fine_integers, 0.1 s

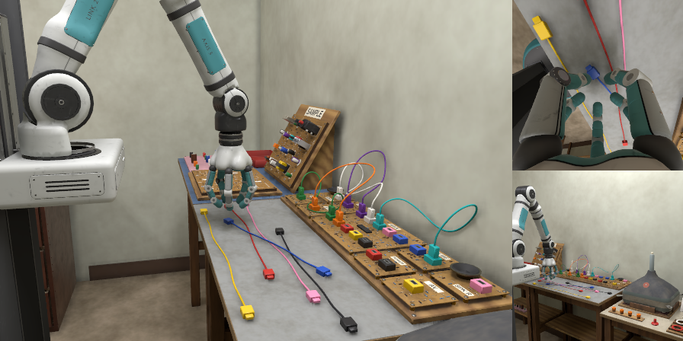R 425 115 64, 0 2 -100, 31 -95 -2, 44, tips 0 -30 146, 29 -10 147, 18 24 147, -18 24 146, -29 -9 146. Base. Camera 237 -888 373, 24 95 -22, 97 -24 0
42501,11465,6362,-30861,-4960,-36,4432,0,-3018,14632,2882,-960,14690,1765,2438,14661,-1770,2447,14620,-2882,-930,14635,0,0,0

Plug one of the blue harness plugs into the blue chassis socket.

42378,11808,4453,-30870,-5255,174,4472,0,-3069,14642,2891,-948,14651,1825,2411,14656,-1797,2471,14632,-2871,-926,14639,-8,-5,0
